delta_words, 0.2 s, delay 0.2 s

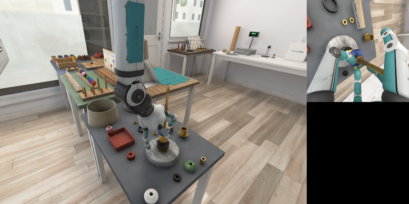R 51 371 467, 44 81 39, 82 -18 -54, 32, tips 0 -19 131, 89 -29 145, 19 26 138, -12 16 131, -89 -29 146. Base. Camera 528, 2 48 88, 100 -4 0

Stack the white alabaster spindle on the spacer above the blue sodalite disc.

R left 34 up 40 near 30 open 9t500493501i521493487m500501496r497505501l477492485
